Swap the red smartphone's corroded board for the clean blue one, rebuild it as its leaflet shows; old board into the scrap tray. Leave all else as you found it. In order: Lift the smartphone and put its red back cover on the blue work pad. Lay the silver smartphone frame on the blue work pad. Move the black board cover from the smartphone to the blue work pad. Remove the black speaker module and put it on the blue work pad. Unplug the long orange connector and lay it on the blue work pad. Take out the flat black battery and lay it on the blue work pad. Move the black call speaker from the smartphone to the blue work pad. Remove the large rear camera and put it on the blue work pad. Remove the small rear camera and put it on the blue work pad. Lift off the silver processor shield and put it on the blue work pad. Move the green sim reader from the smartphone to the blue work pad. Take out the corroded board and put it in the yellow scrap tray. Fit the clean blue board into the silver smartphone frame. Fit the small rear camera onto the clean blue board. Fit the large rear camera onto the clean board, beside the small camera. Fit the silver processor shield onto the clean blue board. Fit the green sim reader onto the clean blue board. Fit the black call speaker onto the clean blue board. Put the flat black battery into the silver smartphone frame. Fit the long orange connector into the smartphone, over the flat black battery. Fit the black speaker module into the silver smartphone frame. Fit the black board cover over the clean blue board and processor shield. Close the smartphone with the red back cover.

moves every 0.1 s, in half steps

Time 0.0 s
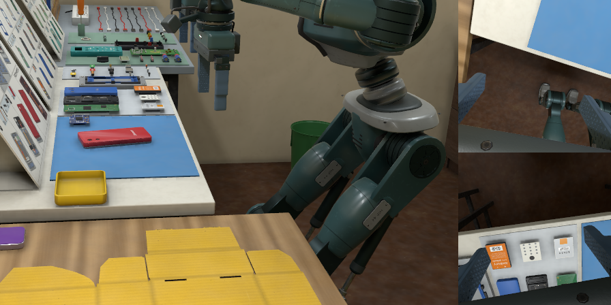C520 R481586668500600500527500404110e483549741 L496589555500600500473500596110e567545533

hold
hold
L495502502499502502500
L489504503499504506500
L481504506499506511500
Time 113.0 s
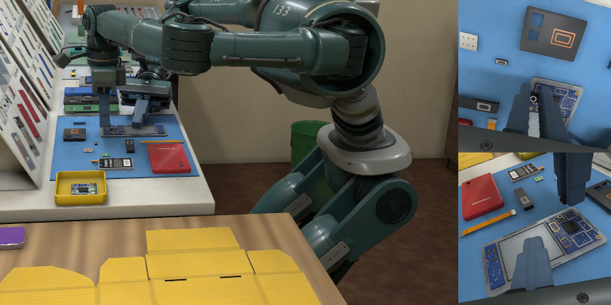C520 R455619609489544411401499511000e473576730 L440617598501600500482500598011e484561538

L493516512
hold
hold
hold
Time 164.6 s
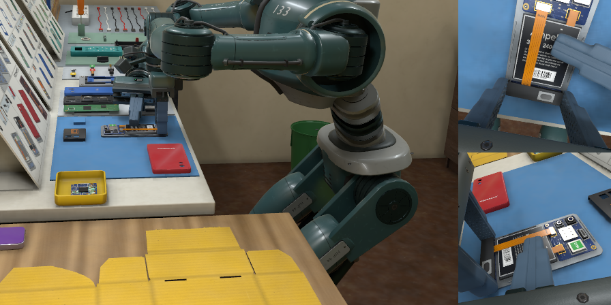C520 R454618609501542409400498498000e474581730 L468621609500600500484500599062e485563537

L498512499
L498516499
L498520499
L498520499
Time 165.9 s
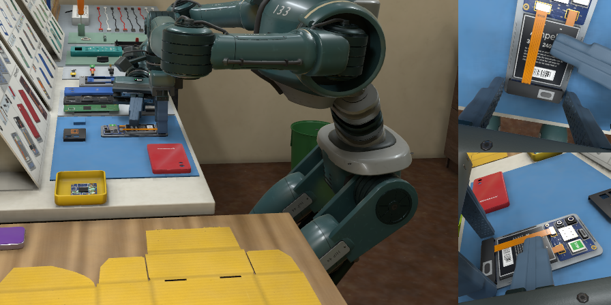C520 R454618609501542409400498498000e474581730 L468620609500600500484500599070e485563537

hold
L498502499
L498498499
L498494499
L498488499
L495484491
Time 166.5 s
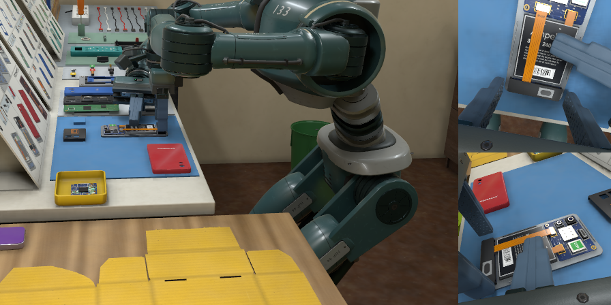C520 R454618609501542409400498498000e474581730 L468619609500600500484500599070e485562537

L489482476e511486479
L479484458500498500507e519484467
L472488444
L460492432
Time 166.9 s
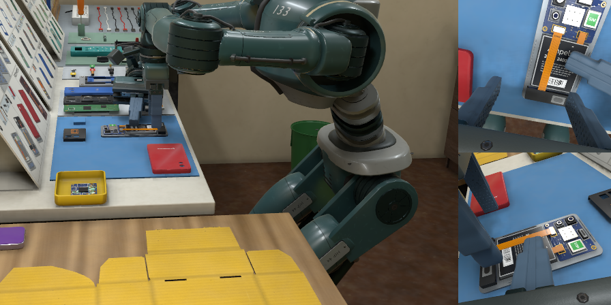C520 R454618609501542409400498498000e474581730 L465615601500600500483500599077e489559531

L444494423
L425496426
L409500439
L398504464
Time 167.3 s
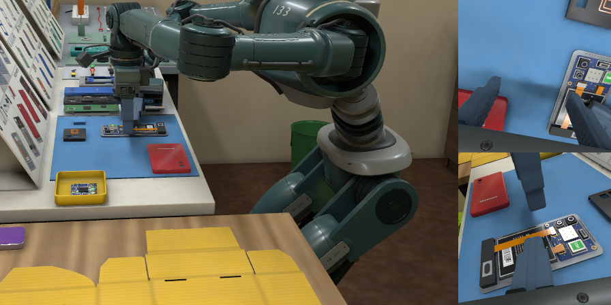C520 R454618609501542409400498498000e474581730 L450614586500600500483500599077e492560525

L395506496500498500500
L405506522
L422506538
L441506544
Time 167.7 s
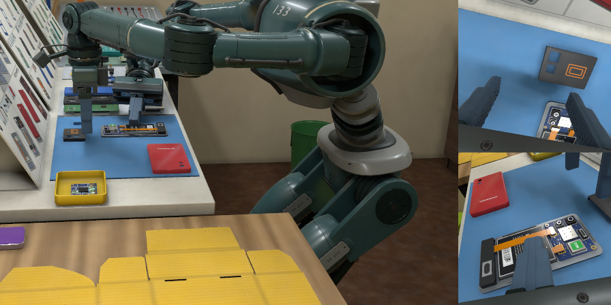C520 R454618609501542409400498498000e474581730 L431614588501600500482500598077e485561537

L453506543
L469504532
L484504517
hold
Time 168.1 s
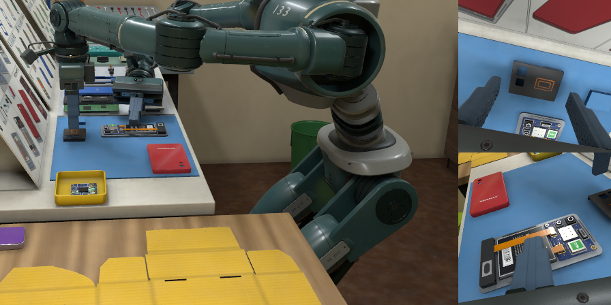C520 R454618609501542409400498498000e474581730 L424615595500600500482500598077e481562547

hold
hold
L500516500500500500495
L500530500
